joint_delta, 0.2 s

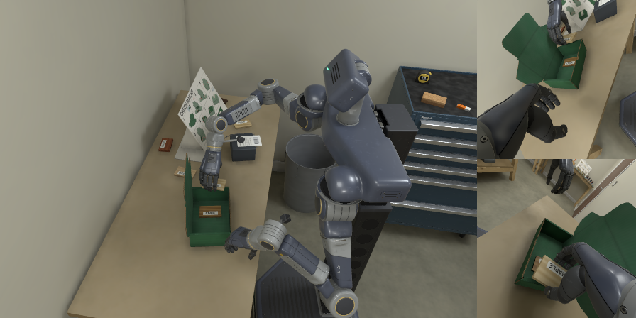R joints 59 77 -96 97 103 -59 -49, 441 -151 126, 0 0 -100, 18 98 0, 50, tips 15 14 125, 21 79 125, 4 79 125, -13 79 122, -27 76 109. L joints 92 31 -83 133 57 -94 -21, 335 188 152, 0 0 -100, -70 71 0, 42, tips 15 -18 125, 21 -75 125, 4 -75 125, -12 -75 121, -28 -77 109. Torso joints 599. Base. Camera 390 923 1241, -3 -74 -68, -100 2 2

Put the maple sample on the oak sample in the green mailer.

R401489512437521475440485t501514498i500492499m500496500r500497499l500500500 L498501502500501499501500t500500500m500500500 T499
